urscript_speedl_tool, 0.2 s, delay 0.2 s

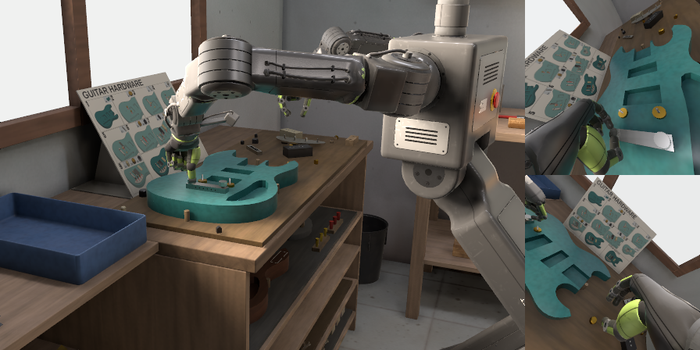R 97 311 1633, 0 100 0, -96 0 29, 27, tips 15 26 124, 24 68 125, 6 68 125, -10 40 66, -21 39 60. L -166 426 1335, 0 100 0, 22 0 -98, 6, tips 18 -32 106, 18 -61 108, 7 -45 62, -10 -43 56, -22 -42 51. Base. Camera 496, 0 29 96, 100 -1 0

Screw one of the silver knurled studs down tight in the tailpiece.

speedl(in_tool([0.000, 0.000, 0.000, 0.00, 0.00, 0.00]), a=5) # right
rq_move(182) # right
set_thumb([0.000, 0.000, 0.000]) # right
set_index([0.000, 0.000, 0.000]) # right
set_middle([0.000, 0.000, 0.000]) # right
set_ring([0.000, 0.000, 0.000]) # right
set_little([0.000, 0.000, 0.000]) # right
speedl(in_tool([-0.001, 0.001, 0.010, 0.00, 0.00, -0.51]), a=5) # left
rq_move(228) # left
set_thumb([-0.002, 0.025, 0.005]) # left
set_index([-0.006, -0.026, 0.005]) # left
set_middle([0.000, 0.000, 0.000]) # left
set_ring([0.000, 0.000, 0.000]) # left
set_little([0.000, 0.000, 0.000]) # left
set_base([0.000, 0.000, 0.00])
